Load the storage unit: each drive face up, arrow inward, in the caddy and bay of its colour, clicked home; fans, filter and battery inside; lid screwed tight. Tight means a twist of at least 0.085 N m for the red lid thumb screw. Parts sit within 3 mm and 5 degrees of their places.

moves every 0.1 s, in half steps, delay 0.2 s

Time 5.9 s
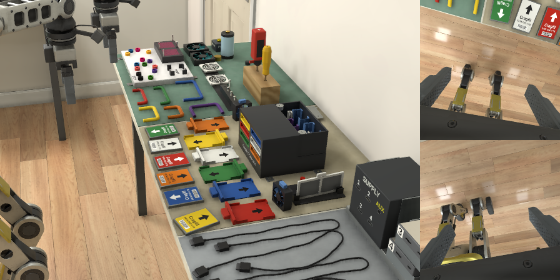C530 R414658576500600500529500404110e376600515 L428664651500600500529500404110e380622704

hold
R500494500 L500494500
R500482500e500482500 L500482500e500482500
R500466500e500464500 L500466500e500464500
R500454500e500456500 L500454500e500456500
R500450500e498456501 L500450500e499456498
R500454500e498458501 L500454500e499456498
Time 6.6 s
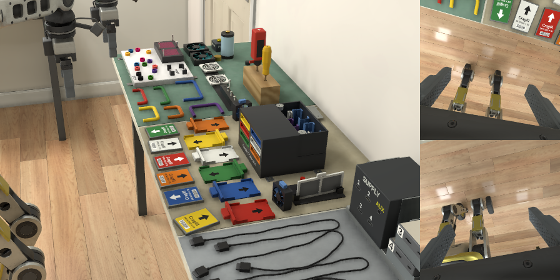C530 R414652576500600500529500404110e376596515 L428658651500600500529500404110e380618704

R500460500e500460500 L500458500e500458500
R500460500e500460500 L500460500e500460500
R500460500e500460500 L500462500e500462500
R500470500e502462499 L500470500e501466502
R500486500e504474499 L500486500e501478504
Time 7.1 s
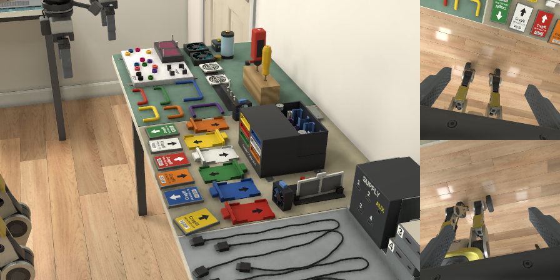C530 R414640576500600500529500404110e375585515 L428646651500600500529500404110e380606703

hold
hold
hold
hold
R502494479500508500500
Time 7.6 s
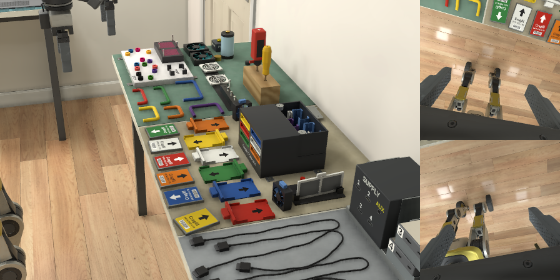C530 R414637576500600500529500404110e376579515 L428643652500600500529500404110e380602704

R506490453500518500500
R506484426500528500500
R508482410500534500500
R507484421500530500500
R505490443498522501500
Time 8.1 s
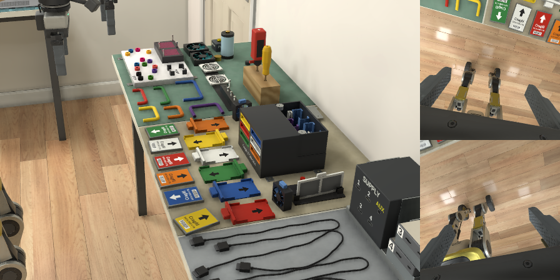C530 R416635564500600501514501401110e372585509 L428643651500600500529500404110e380602704

R504494470498512501500
hold
hold
R500500500
hold
L499504504
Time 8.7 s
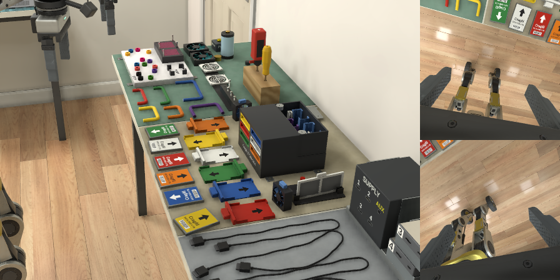C530 R417633554500600500500500400110e368593502 L428643652500600500529500404110e380602704

L499514517498498501500e497516518
L497528534494494502500e495538535
L494540554492490502500e491560550
L490554569492486502500e482570561
L484564583494482502500e467576569
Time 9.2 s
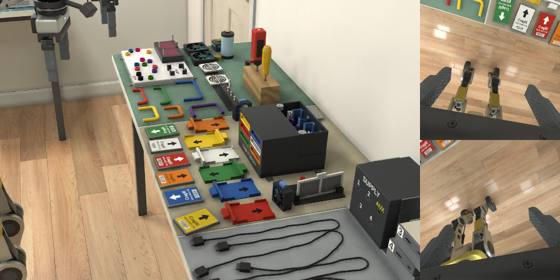C530 R417633554500600500500500400110e368593502 L428647657499600497532498405110e380605708

L476570594496480501500e454586573
Re499496498 L468574600498478501500e442586568
L461572600502476501500e434578562
L458566597506474500500e432566552
L458554587508476500500e431552544
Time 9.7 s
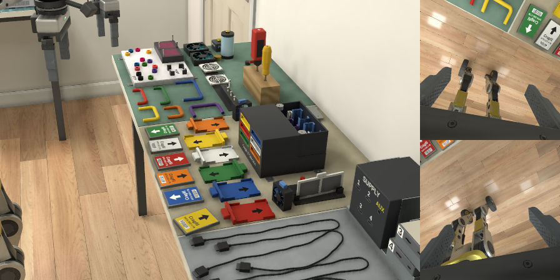C530 R417633554500600500500500400110e368592502 L421665681499600493549494413110e369627726

L460542571508482500500e444538530
L469530552506486500500e458526520
L481518530504492501500e474514511
L491506513
hold
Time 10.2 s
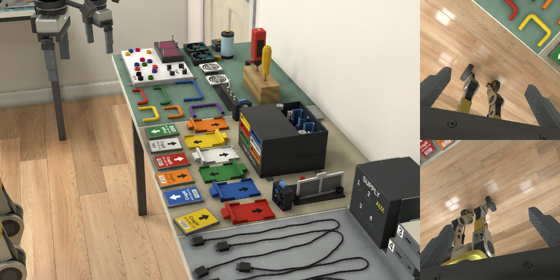C530 R417633554500600500500500400110e368593503 L411678701500600499564499423110e351641738

hold
L501500498
L499502498500498500496
L489514505e488494508
L477528513500496500492e469492517
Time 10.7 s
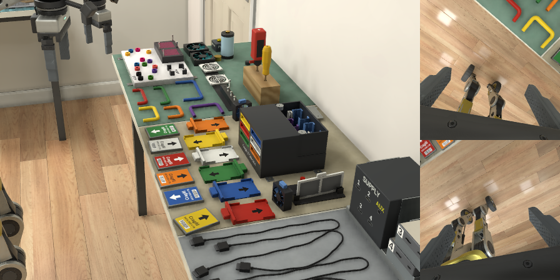C530 R417633554500600500500500400110e368593503 L411678701500600500564500423109e351641738

L460546521500492500500e452498522
L449560527500490500496e441510520
L455556523500492500500
L467540517500494500500
L482522509
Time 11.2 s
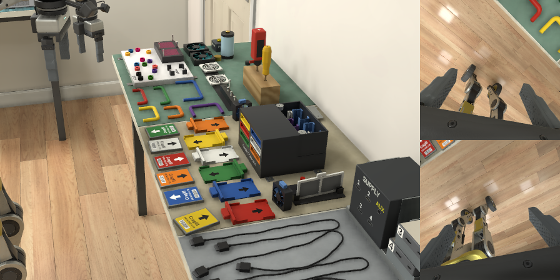C530 R417633554500600500500500400110e368593503 L402689706500600500569500427094e341641742

hold
hold
hold
B500500498
B500500492
B500500484
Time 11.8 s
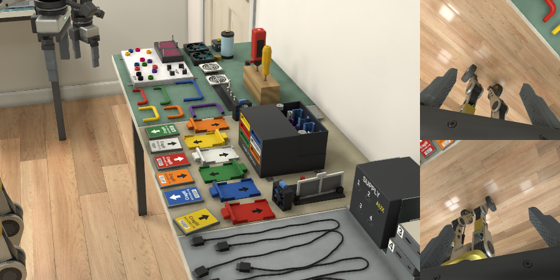C530 R417633554500600500500500400110e368593502 L398693707500600500570500429094e336642743

B500500474
R499500498500502500500 B500500465
L501500498 B500500456
B500500448
B500500441
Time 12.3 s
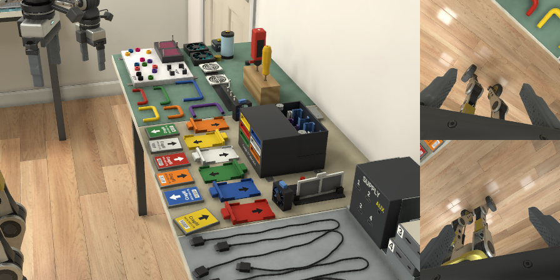C530 R411633545500600500490500400110e359593499 L406693700500600500563500423094e345642742

R499500498 B500500436
B500500430
B500500426
R498500501 B500500422
B500500420
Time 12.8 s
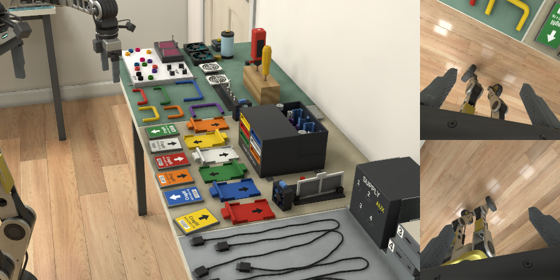C530 R391633526500600500467500406110e332593494 L424693677500600500543500410094e374642733

B500500419
L501500498 B500500419
B500500420
L500500500 B500500423
B500500426
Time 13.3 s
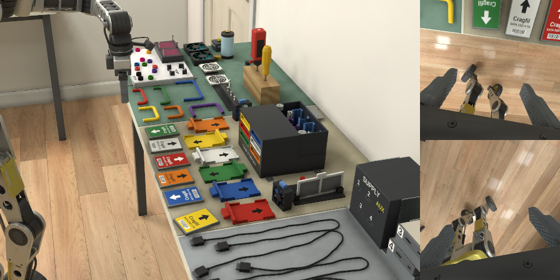C530 R360633509500600500440501420110e294593496 L438693643500600500514500401094e407642712

B500500430
B500500436
B500500442
L501500502 B500500449
R502500499 B500500456
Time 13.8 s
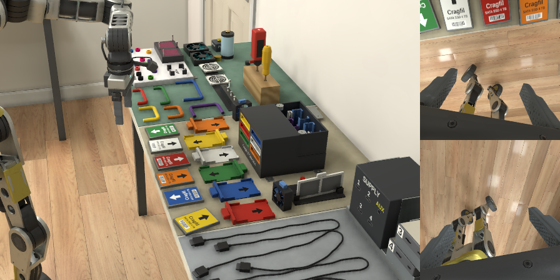C530 R331633503500600500421501439110e263593508 L441693611500600500487500401094e429642685

B500500465
B500500474
L501500502 B500500483
R502500501 B500500492
L501500502 B504500501
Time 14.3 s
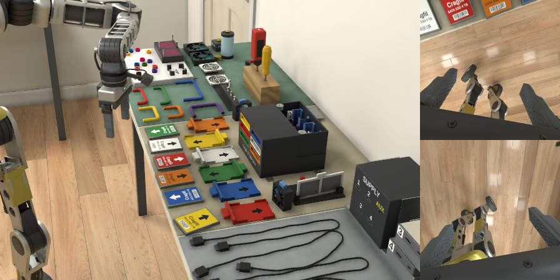C530 R315633503500600500413500450110e247593519 L439693595500600500473500404094e439642668

B514500507
R501500498 B525500512
B536501516
B546501521
R504500499 B554501525
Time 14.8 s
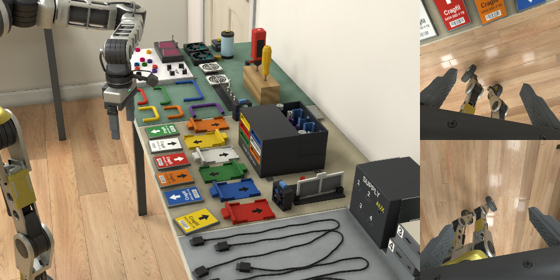C530 R323633498500600500414500449110e252593515 L445693593500600500475500403094e442642665

B560501527
B563502529
L501500502 B565502530
R501500502 B565502531
B564502530
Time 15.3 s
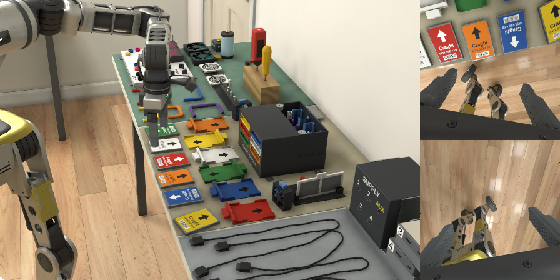C530 R359633478500600500420500440110e284592489 L470693585500600500485500401094e460642657

B560502528
B553501524
B545501521
B536500517
R496498501 L498500499 B526500512
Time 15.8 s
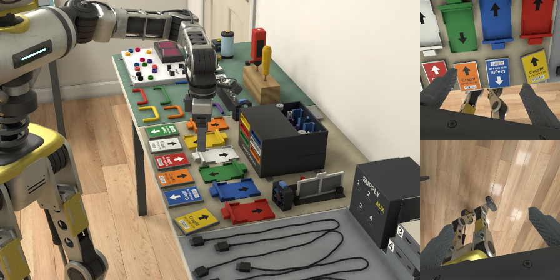C530 R398633461500600500426500432110e324592464 L498693579500600500495500400094e480642650

B515500507
L498498501 B505500505
B499500515
B499500533
R502500501 L501500502 B500500549
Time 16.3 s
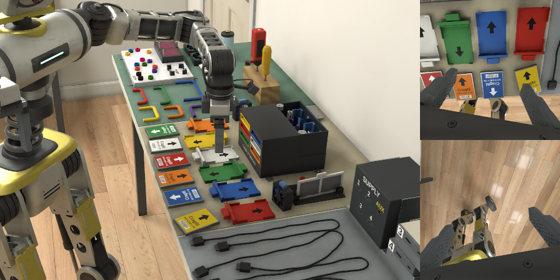C530 R411633457500600500429500430110e339593456 L506693579500600500499500400094e488642648

R506502500500498500500 B500500558
L501500502 B500500558
B501500551
B501500536
B500500518
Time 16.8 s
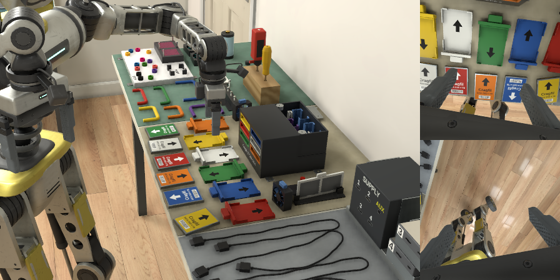C530 R431633464500600500444500417110e360592449 L501693602500600500518500402094e472642665

R498500499 L499500498
hold
hold
R500500500
hold
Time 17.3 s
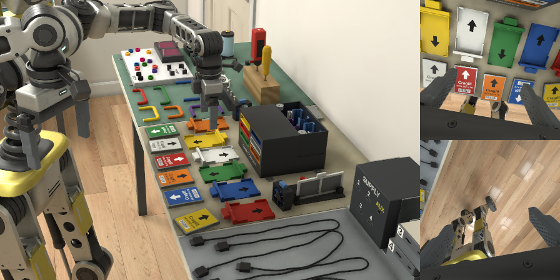C530 R436633466500600500449501414110e368593448 L500693607500600500523500403094e465642671

L499500498
hold
hold
hold
L490506515
L478516531500498500496
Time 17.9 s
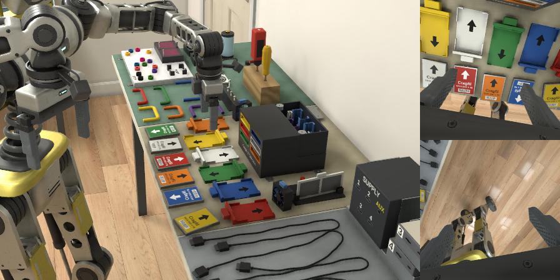C530 R436633466500600500449500414110e368593448 L500693607500600500523500403094e465642670

L464524551
L454530567500496500493
L448534575500496500500
L446536575500496500500
L446538575500496500500
